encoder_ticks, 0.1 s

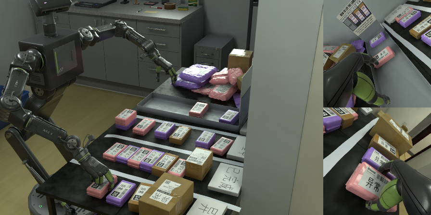R joints 64 61 -94 79 50 -25 46, 562 -396 27, 8 1 -100, 100 0 8, 66, tips 15 5 125, 24 86 125, 7 86 125, -10 43 56, -22 42 51. L joints 49 86 -59 114 57 -47 40, 463 408 181, 8 1 -100, -100 -2 -8, 84, tips 15 3 124, 24 -96 125, 6 -96 125, -10 -40 66, -22 -39 59. Torso joints 413. Base. Camera 1416 -1481 1073, -41 79 -45, 89 45 -2
2779,2739,979,2949,2612,1759,2568,66,15,5,125,24,86,125,7,86,125,-10,43,56,-22,42,51,2603,3028,1375,3342,2700,1514,2507,84,15,3,124,24,-96,125,6,-96,125,-10,-40,66,-22,-39,59,413,0,0,2048

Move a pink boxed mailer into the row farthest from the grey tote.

2789,2700,970,2886,2659,1773,2524,51,17,39,120,23,68,124,5,68,122,-10,43,56,-22,42,51,2603,3028,1375,3342,2701,1514,2507,84,15,3,124,24,-97,125,6,-97,125,-10,-40,66,-21,-40,59,413,0,0,2048
